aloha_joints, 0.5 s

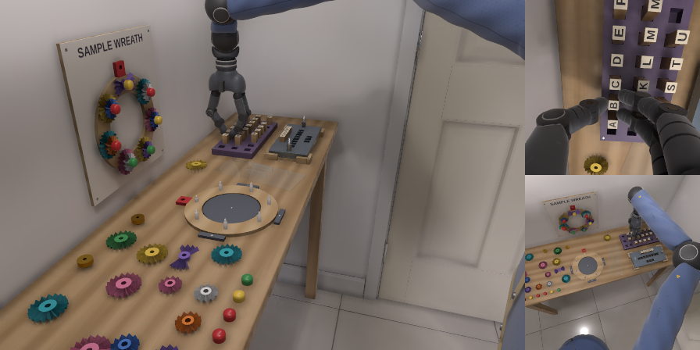R joints 112 29 -128 65 -73 28 -73, 966 -371 53, 0 0 -100, -96 -29 0, 13, tips 0 -18 177, 15 17 178, -15 18 178. Torso joints 509. Base. Camera 218 540 478, 51 -74 -45, -83 -56 0
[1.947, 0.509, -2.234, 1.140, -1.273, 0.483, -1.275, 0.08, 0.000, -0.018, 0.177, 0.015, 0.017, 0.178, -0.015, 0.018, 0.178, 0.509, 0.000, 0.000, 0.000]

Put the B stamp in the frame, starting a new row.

[1.946, 0.509, -2.233, 1.138, -1.272, 0.483, -1.275, 0.00, 0.000, -0.010, 0.174, 0.015, 0.012, 0.176, -0.015, 0.011, 0.177, 0.509, 0.000, 0.000, 0.000]
